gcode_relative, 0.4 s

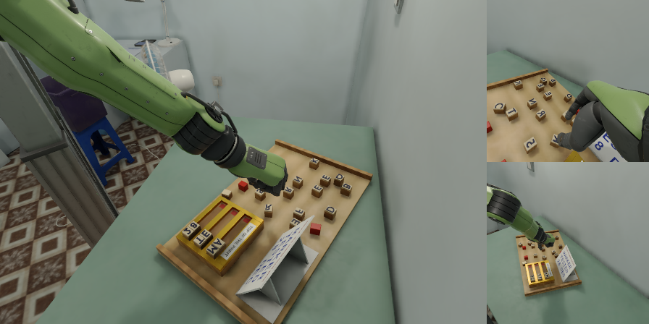R 290 -569 931, 17 21 -96, 72 -70 -3, 15, tips 15 26 124, 15 68 126, 7 43 74, -10 40 66. Base. Camera 46 -919 1361, 37 67 -64, 84 -54 -8

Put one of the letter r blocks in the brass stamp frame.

G91 G1 X0.3 Y-0.8 Z-1.8 A-0.2 B-0.7 C-1.9 S16.7
M100 (thumb) -0.1 -2.1 1.0
M100 (index) 0.4 2.7 0.1
